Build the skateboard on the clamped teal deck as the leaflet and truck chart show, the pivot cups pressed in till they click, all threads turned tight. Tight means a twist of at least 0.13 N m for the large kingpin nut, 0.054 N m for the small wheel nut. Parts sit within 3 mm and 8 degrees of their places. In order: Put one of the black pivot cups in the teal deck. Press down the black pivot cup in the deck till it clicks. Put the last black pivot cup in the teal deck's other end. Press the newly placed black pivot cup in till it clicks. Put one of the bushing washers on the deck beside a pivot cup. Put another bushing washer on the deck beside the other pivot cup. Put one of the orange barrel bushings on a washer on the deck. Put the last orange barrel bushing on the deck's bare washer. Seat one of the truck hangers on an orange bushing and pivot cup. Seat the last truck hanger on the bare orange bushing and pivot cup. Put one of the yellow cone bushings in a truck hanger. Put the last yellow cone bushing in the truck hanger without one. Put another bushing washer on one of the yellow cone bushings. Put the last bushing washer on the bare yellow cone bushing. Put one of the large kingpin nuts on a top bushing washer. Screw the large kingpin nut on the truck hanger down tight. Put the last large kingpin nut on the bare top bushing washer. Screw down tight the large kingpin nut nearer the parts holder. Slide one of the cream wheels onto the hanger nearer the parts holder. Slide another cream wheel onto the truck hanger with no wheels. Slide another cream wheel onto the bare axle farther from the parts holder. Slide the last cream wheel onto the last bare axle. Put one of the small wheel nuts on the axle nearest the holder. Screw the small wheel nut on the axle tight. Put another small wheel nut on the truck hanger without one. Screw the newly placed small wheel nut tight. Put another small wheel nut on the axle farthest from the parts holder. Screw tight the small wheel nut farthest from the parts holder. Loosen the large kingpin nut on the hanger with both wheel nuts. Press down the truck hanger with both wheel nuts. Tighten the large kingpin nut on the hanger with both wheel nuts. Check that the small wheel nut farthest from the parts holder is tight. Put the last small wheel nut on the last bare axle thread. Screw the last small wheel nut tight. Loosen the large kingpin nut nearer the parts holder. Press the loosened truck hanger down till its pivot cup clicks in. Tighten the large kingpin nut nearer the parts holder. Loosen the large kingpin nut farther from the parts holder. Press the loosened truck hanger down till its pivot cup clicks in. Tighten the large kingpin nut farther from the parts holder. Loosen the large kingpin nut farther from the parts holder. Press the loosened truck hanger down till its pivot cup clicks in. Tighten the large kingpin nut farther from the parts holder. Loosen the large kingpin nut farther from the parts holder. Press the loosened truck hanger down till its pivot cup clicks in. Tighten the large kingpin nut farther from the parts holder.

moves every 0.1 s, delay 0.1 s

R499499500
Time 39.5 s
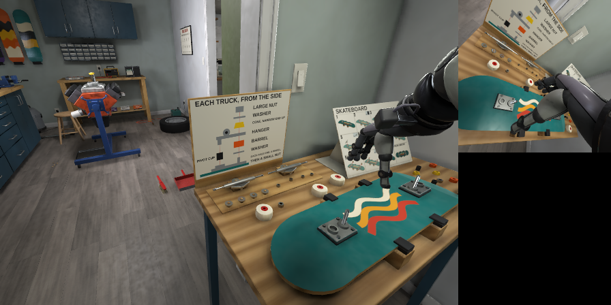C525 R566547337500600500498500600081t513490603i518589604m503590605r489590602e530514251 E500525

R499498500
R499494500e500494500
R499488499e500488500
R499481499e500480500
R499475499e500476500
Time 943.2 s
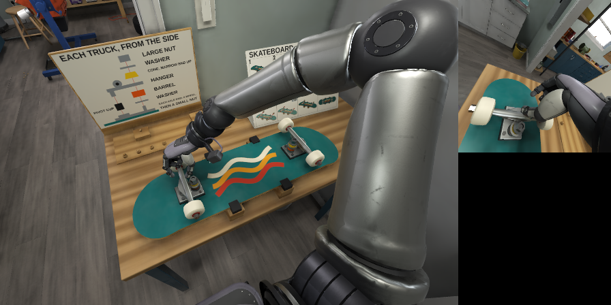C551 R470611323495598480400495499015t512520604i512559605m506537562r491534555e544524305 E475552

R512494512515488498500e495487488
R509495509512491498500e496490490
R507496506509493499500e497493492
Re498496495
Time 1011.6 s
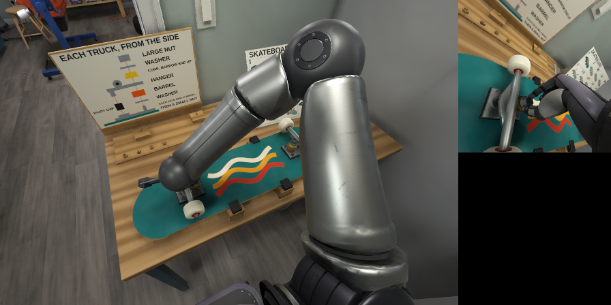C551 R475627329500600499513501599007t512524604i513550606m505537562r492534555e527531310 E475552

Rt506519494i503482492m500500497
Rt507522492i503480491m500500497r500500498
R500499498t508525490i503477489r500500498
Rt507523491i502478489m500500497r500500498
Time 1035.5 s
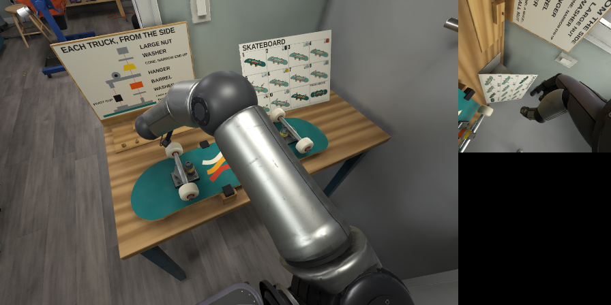C551 R485604379588538528479479595017t513519604i513559605m505537562r492534555e497545305 E475552

B520435500
B518439499
R499498498 B517445499
B515451500
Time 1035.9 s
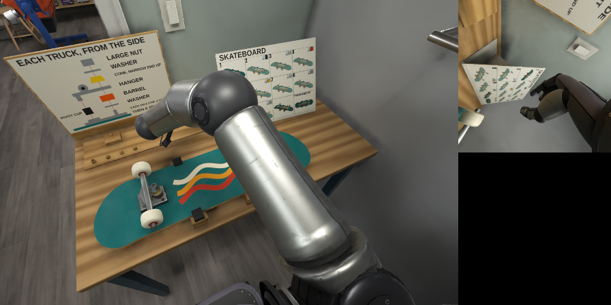C551 R484604378588538528479479595017t513519604i513559605m505537562r492534555e497545305 E475552

B513459500
B510467500
B507476500
B504485500
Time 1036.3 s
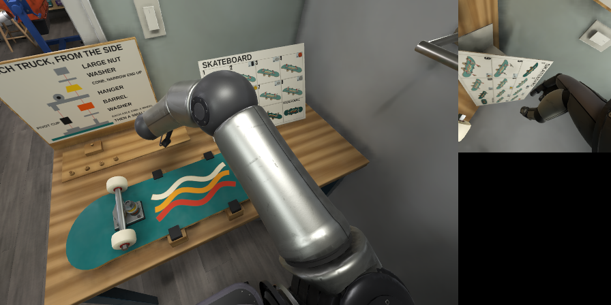C551 R484604378588538528479479595017t513519604i513559605m505537562r492534555e498545306 E475552

hold
hold
hold
hold
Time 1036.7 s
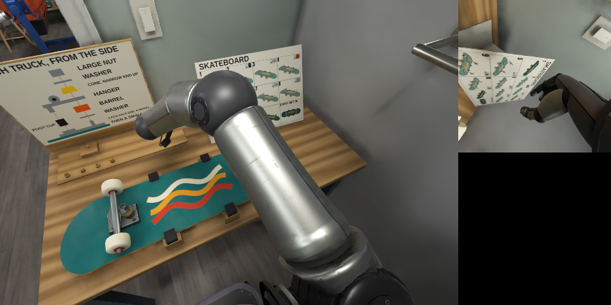C551 R484603378588538528479479595017t513519604i513559605m505537562r492534555e500545308 E475552

hold
hold
hold
hold
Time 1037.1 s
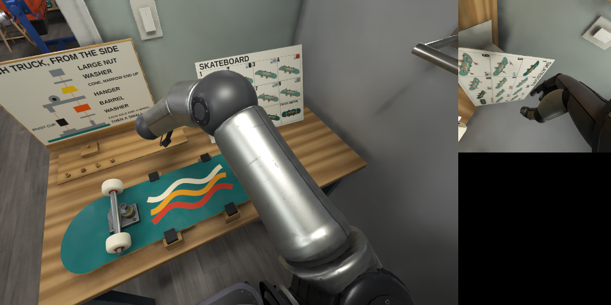C551 R485604379588538528479479595017t513519604i513559605m505537562r492534555e499545308 E475552

hold
R501497501501499500500
R504493505503497500500
R507487511506494500500
R511480517509491500500
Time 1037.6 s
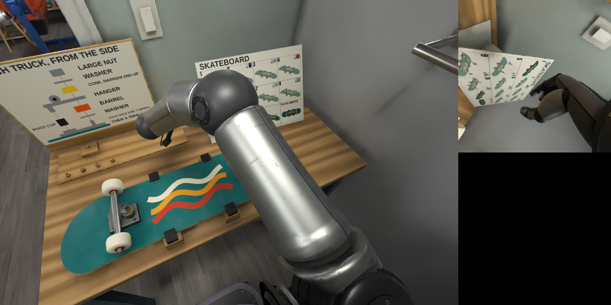C551 R485603379588538530478478595017t513519604i513559605m505537562r492534555e500544308 E475552

R515474521511488500500
R518470524512485500500
R521467524512481500500e527474498
R524467522510478500500
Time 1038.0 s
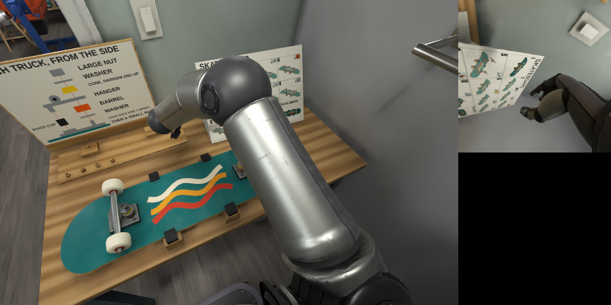C551 R489596386583533544466467588017t513519604i513559605m505537562r492534555e504539307 E475552

R525471516507475501500
R527478509502473502500
R525494503492473502500e542470488
R521511498480474502500e541475488
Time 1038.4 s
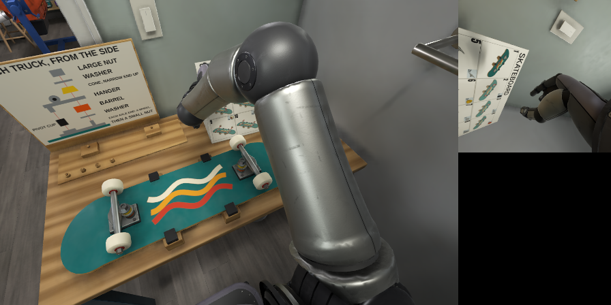C551 R496586394568529568445459573017t513519604i513559605m505537562r492534555e516529306 E475552

R517526493471477500500e538482490
R512534488466479499500e537488493
R509537483464479498500e534492495
R507535476464478499500
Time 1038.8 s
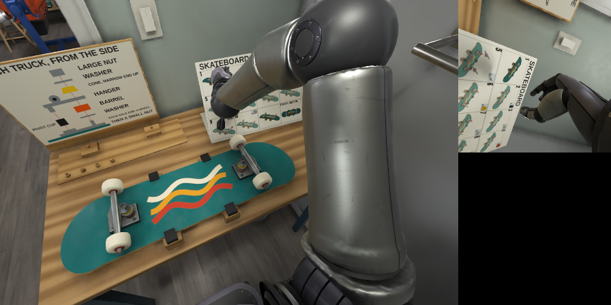C551 R502592393547549573426477563017t513519604i513559605m505537562r492534555e529522302 E475552

R506532469464477500500
R506528462465477501500
R505523457466476502500
R506519453468476503500
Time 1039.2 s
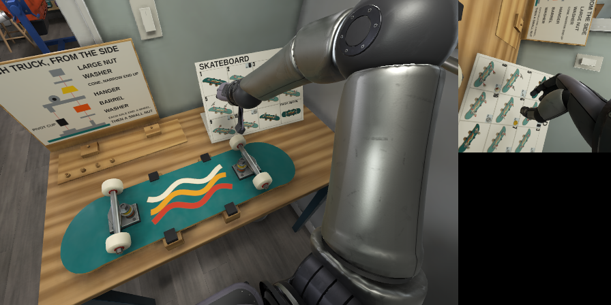C551 R504605384531576558411501546017t513519604i513559605m505537562r492534555e539520301 E475552

R506513451470476503500
R508509450472477504500e524501496
R508503451474478505500e521502496
R508500454476479505500e519502496
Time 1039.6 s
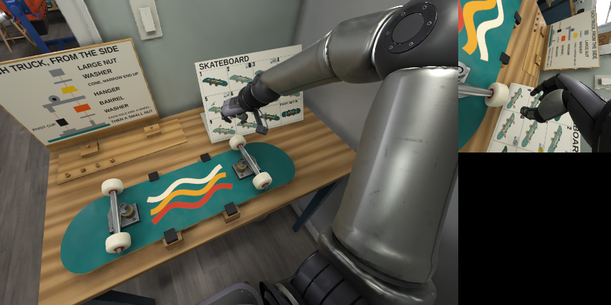C551 R506611368516593534402510518017t513519604i513559605m505537562r492534555e548520300 E475552

R508497458479481505500e517503497
R508496463482483505500e515503497
R508495468485486505500e513503497
R506495474488489504500
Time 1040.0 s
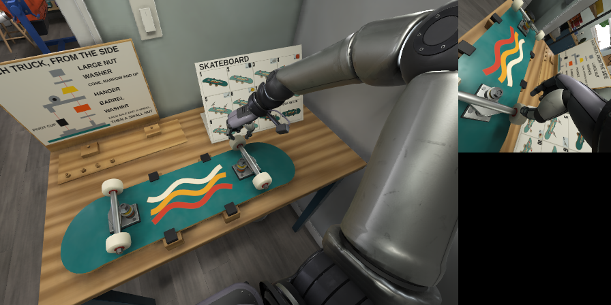C551 R509611353505599512400506494017t513519604i513559605m505537562r492534555e555521298 E475552

R505495481491492503500
R503496488494495502500
R501498494
hold
